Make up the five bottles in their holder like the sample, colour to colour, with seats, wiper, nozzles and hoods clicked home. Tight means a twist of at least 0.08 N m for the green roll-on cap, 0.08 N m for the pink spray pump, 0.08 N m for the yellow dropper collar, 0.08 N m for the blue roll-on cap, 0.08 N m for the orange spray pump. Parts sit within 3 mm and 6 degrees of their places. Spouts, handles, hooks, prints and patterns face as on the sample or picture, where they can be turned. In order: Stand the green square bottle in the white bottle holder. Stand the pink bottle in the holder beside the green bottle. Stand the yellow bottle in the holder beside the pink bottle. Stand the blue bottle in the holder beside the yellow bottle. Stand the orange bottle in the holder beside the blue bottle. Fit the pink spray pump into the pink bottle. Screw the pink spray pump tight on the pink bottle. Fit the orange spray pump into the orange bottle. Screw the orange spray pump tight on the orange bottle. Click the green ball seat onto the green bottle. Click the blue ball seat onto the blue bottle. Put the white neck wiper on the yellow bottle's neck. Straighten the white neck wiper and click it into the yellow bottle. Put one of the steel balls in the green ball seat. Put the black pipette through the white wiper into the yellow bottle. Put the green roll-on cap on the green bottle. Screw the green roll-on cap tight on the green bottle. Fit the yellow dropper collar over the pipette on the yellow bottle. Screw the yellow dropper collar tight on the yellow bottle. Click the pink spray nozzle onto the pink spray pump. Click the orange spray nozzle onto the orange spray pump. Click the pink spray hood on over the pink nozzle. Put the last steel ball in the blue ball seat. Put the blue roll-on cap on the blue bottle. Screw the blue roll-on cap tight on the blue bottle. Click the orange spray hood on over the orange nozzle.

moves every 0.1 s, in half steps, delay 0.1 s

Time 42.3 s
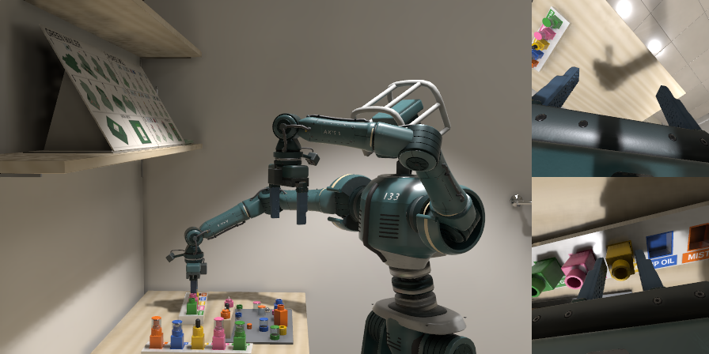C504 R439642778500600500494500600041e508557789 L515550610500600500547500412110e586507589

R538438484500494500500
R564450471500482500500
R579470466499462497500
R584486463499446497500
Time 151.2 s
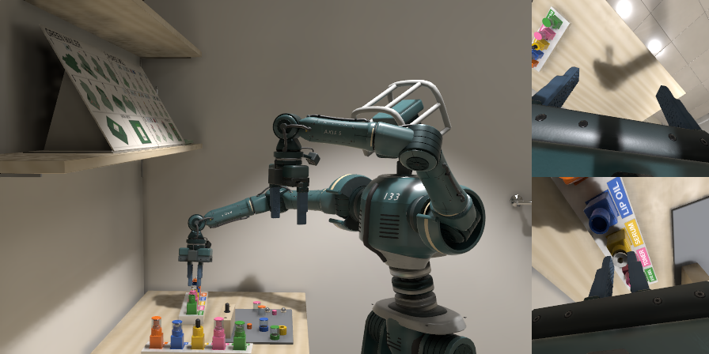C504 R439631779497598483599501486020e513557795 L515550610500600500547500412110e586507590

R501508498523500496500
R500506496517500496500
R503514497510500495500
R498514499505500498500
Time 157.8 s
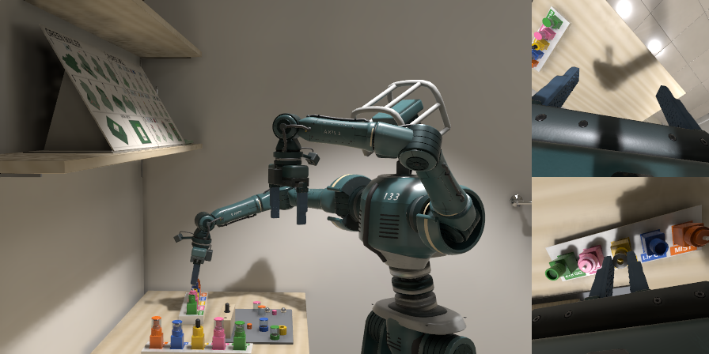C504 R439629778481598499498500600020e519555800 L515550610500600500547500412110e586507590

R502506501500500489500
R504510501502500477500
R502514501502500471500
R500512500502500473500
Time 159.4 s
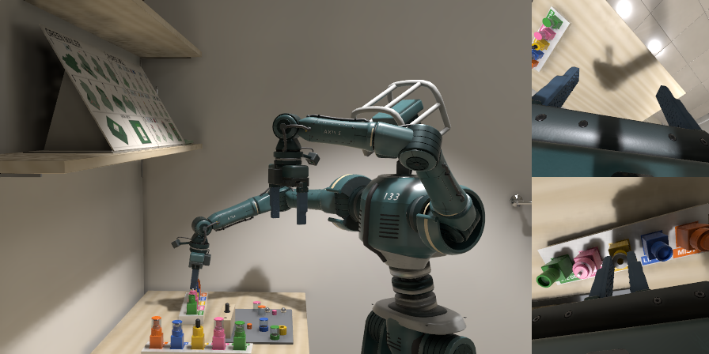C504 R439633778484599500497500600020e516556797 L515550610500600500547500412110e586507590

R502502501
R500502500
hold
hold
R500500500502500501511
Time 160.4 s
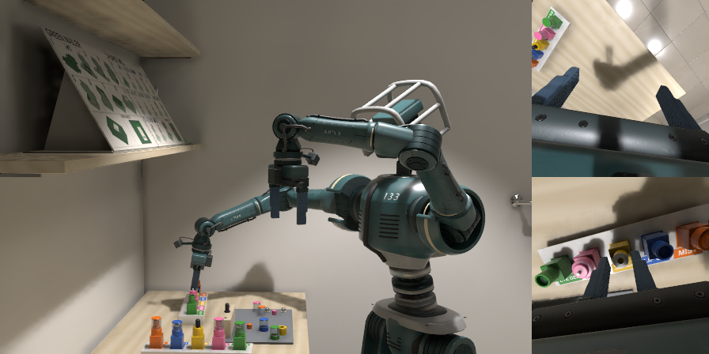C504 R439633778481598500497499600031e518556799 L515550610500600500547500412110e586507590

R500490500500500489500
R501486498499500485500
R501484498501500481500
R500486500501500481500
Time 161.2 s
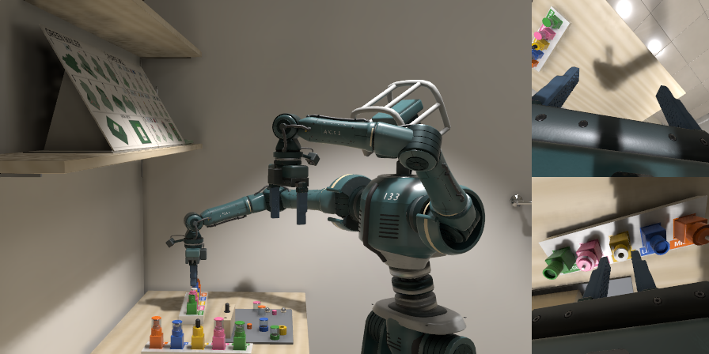C504 R439629778499600500497500600031e511556793 L515550610500600500547500412110e586507590

hold
R500502500501500498476
R500504500
R500510500
R500514500
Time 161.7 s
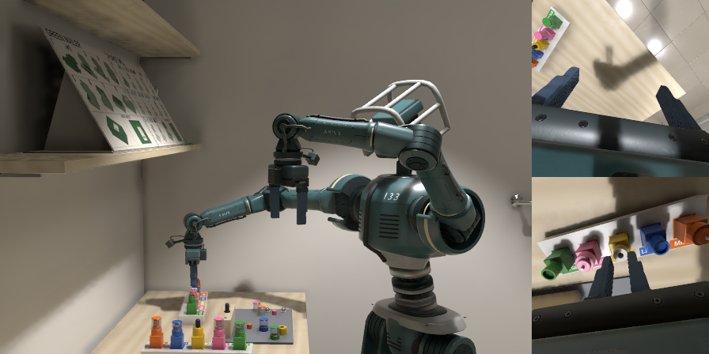C504 R439630778500600500497500600016e511557792 L515550610500600500547500412110e586507590

R500514500
R500514500
R500516500
R500518500
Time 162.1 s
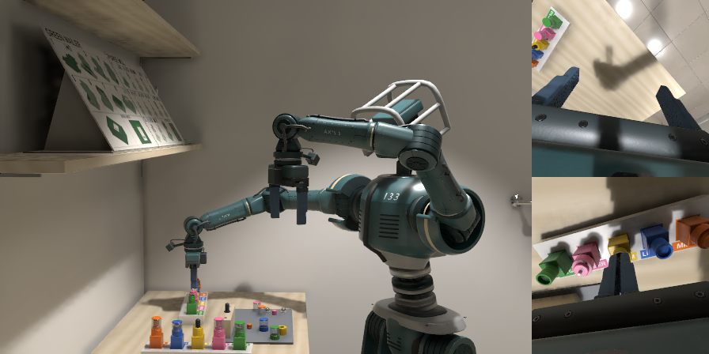C504 R439633778500600500497500600004e510557792 L515550610500600500547500412110e586507590

R499524502
R499530502
R499534502
R499538502
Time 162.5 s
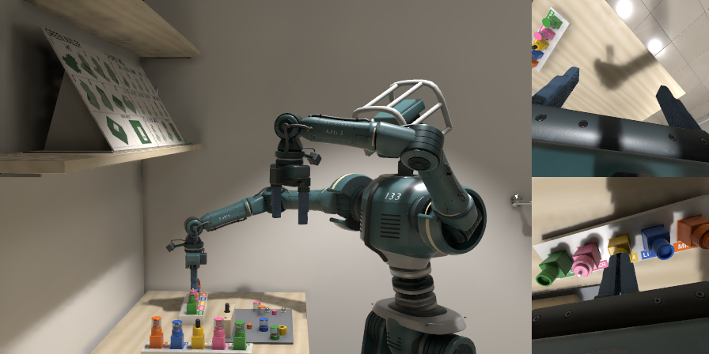C504 R439634778499600500497500600004e510558791 L516549610499600500547500412110e586507590

R501538503501500498500
hold
hold
R501530503
R499520502
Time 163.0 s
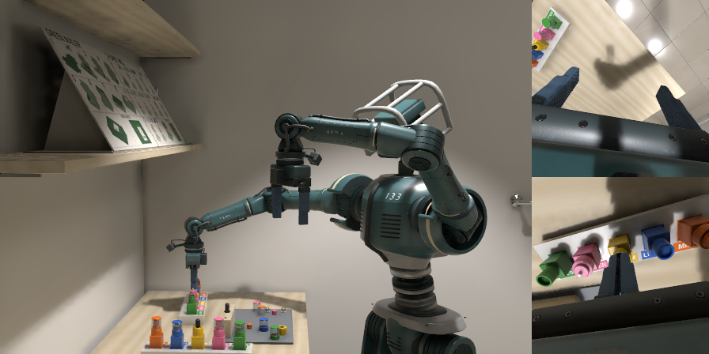C504 R439634778499600500498500600004e510558791 L516550610499600500547500412110e586507590

R499512502
R504500501500500500526
R520486499
R540474496500500500500
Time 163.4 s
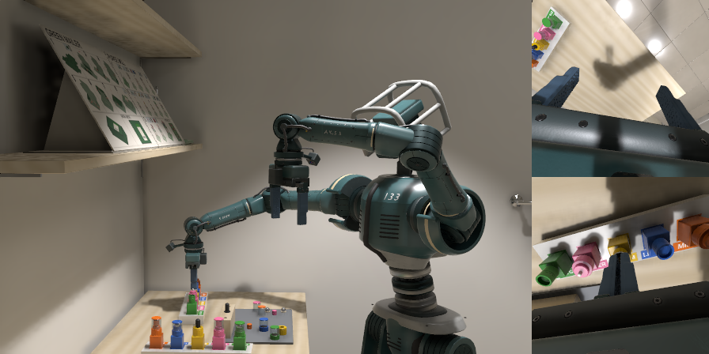C504 R440633778500600500497500600007e511558792 L515550610500600500547500412110e586507590

R567478493
R587494490
R596506489
R598512490
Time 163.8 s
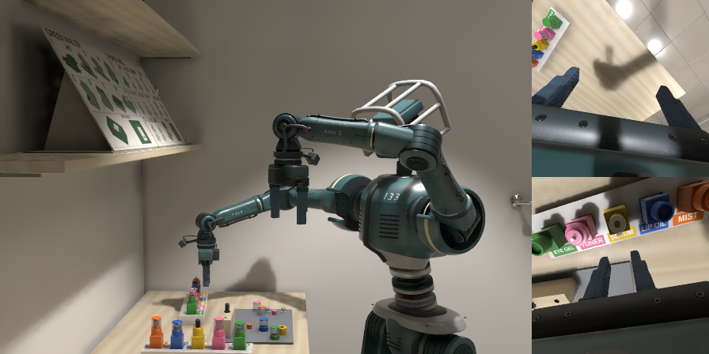C504 R453630777499600501497499600030e521556802 L515550610500600500547500412110e586507590

R599514488
R599516488e566500534
R596518489e566502529 Le500506500
R598518490e566498523
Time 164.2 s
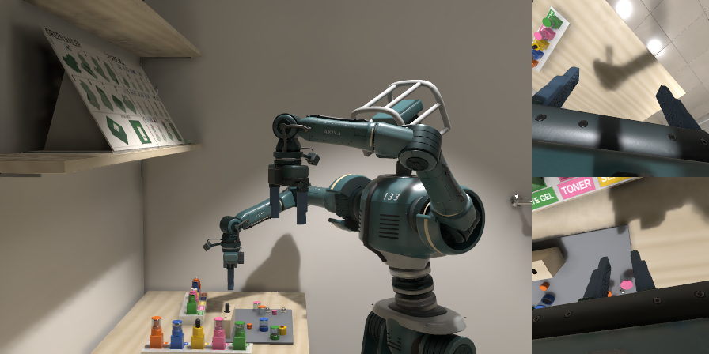C504 R474633775499600501497499600030e536555811 L515550610500600500547500412110e586507590

R596518489e562494521
R596520489e561492519
R593520490e558492516
R592522490e559490514
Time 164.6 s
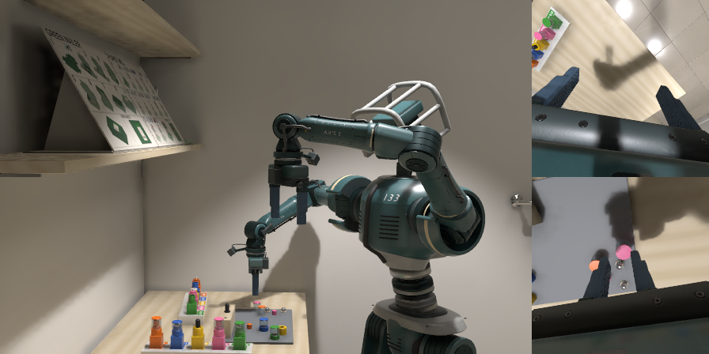C504 R495637772499600501497499600030e550554816 L515550610500600500547500412110e586507590

R582522492
R569522494
R546522496
R527522497
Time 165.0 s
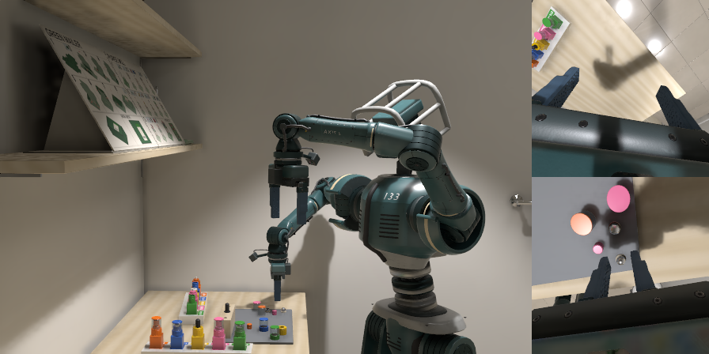C504 R513641771499600501498499600030e561552817 L515550610500600500547500412110e586507589

R513514499
hold
R500502500
hold
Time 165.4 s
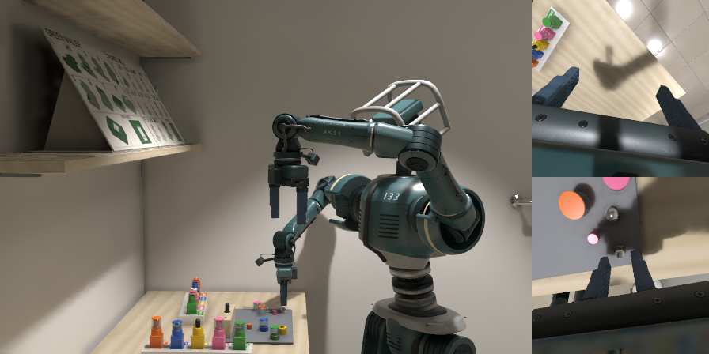C504 R517644770500600501498499600030e561551817 L515550610500600500547500412110e586507589

R500502500
R500514500
R497526501
R497526501
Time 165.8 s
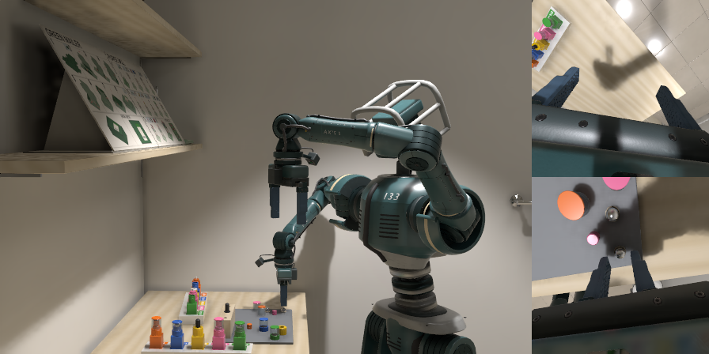C504 R517646770500600501498499600030e560551817 L515550610500600500547500412110e586507589

R500520500
hold
R500502500
hold
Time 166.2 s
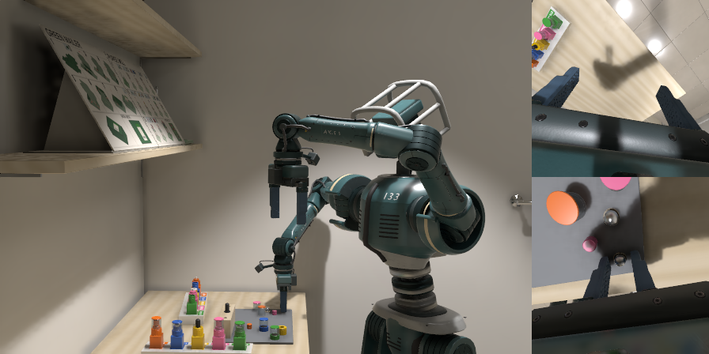C504 R517650770500600501498499600030e557552817 L515550610500600500547500412110e586507589

R500500500500500500482
hold
hold
hold
hold
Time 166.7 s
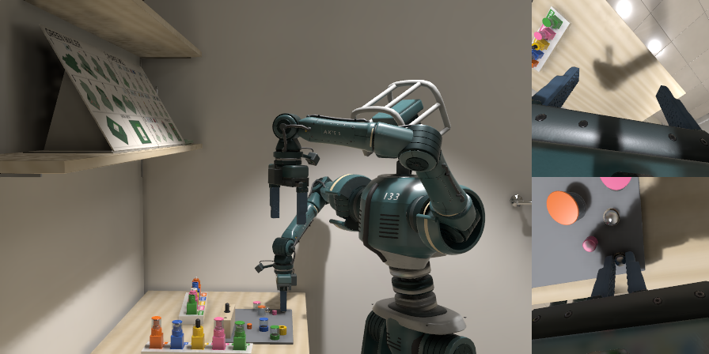C504 R517650770500600501498499600015e557552817 L515550610500600500547500412110e586507589

hold
R494488498
R484466496e515504501
R463452490
R434452482
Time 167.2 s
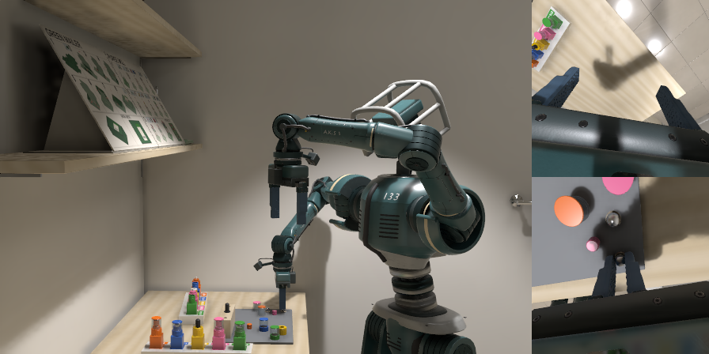C504 R515647770500600501498499600014e558552817 L515550610500600500547500412110e586507589

R415458476
R405464473
R404468472
R403472474
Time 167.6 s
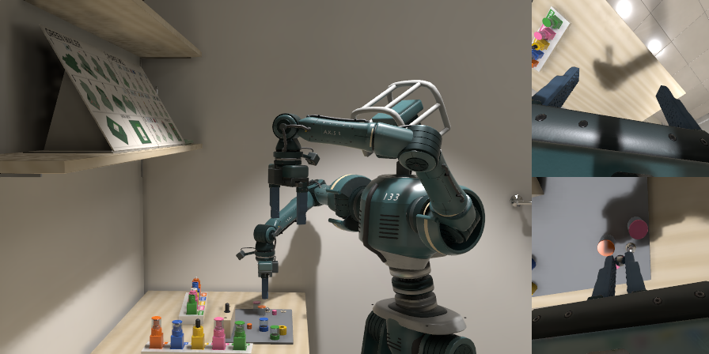C504 R499637765500600501497499600014e547554815 L515550610500600500547500412110e586507590

R403474474
R401474473
R401476473
R403476474
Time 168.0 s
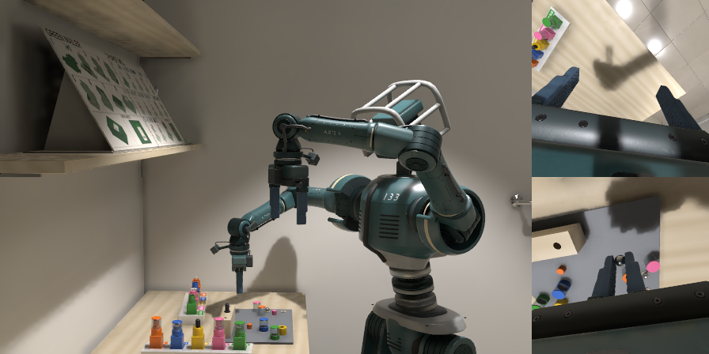C504 R477631759501600500497500600014e531555808 L515550610500600500547500412110e586507590

R403478474e429494450
R403478474e431490444
R409482474e438492443
R419486478e447496443
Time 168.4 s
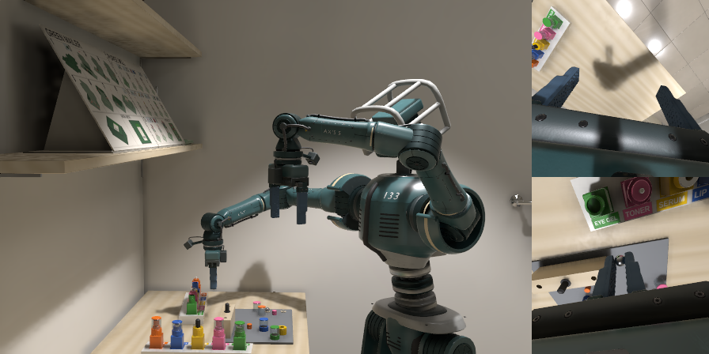C504 R456626753501600500497500600014e515554797 L515550610500600500547500412110e586506589

R435496484
R457508490
R478512496
hold
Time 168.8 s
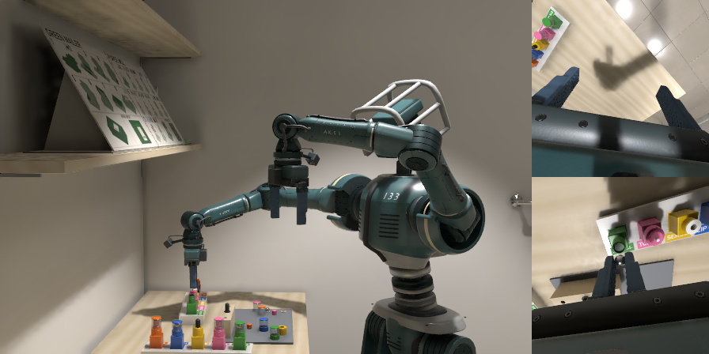C504 R442625749501600500497500600014e506554786 L515550610500600500547500412110e586507589

R498502499
R500500500
hold
R501502503
R501506503
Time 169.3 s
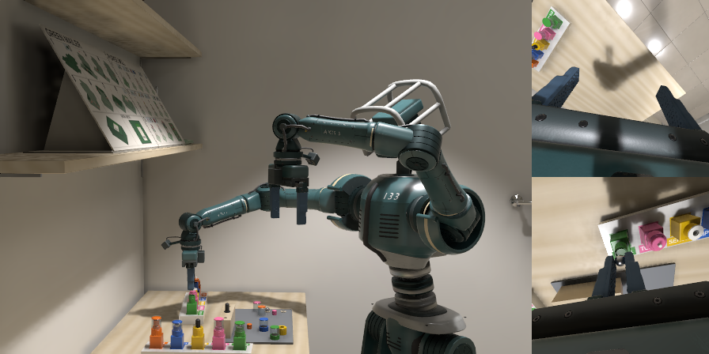C504 R441626749500600500497500600014e505555785 L515550610500600500547500412110e586507589

R503512503
R502516501
R500516500
R500518500
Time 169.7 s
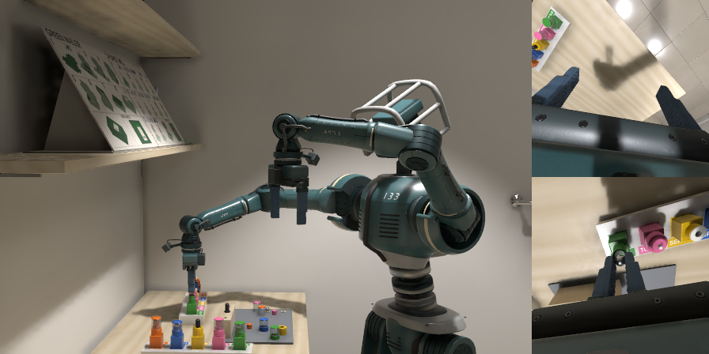C504 R441628749500600500497500600014e505555785 L515550610500600500547500412110e586507589

R500516500
R500510500
R500504500500500500508
hold
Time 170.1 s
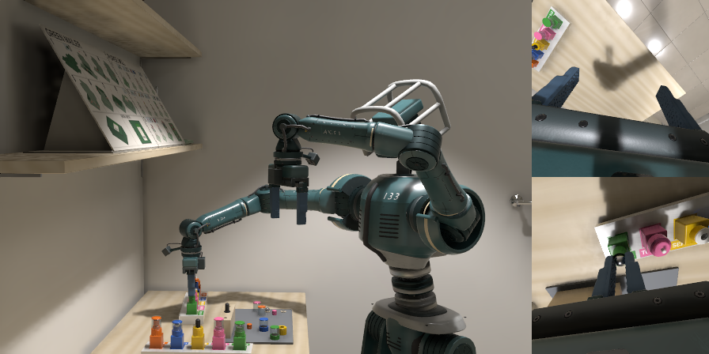C504 R441631750500600500497500600015e505556784 L515550610500600500547500412110e586507589

hold
hold
R501488496500500500504
R508466490
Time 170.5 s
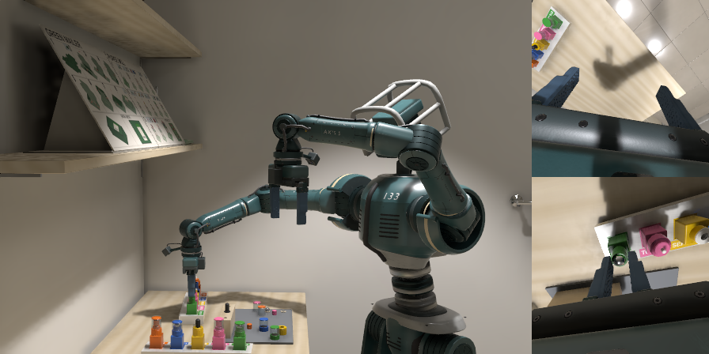C504 R441631750500600500497500600026e505556784 L515550610500600500547500412110e586507589

R524456477
R548464458
R564480445
R570492439
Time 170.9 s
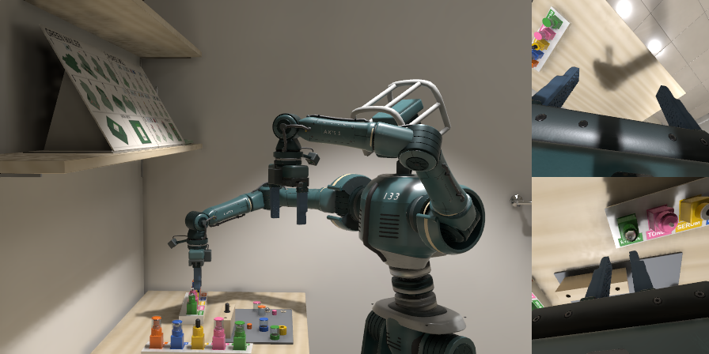C504 R449623743500600500497500600026e507554787 L515550610500600500547500412110e586507589

R571500437
R568504438498500499500e499496502
R562506444e496496499
R554510452e493500495
